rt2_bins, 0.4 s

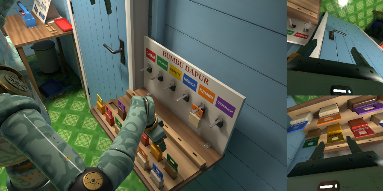R 440 -372 114, 31 -1 -95, 1 100 0, 71. L 522 164 445, 18 14 -97, -16 98 11, 110. Base. Camera 98 -777 780, 44 63 -64, 82 -57 0

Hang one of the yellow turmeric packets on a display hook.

0 127 128 91 128 128 128 90 128 128 128 128 128 128 0 128 128 128
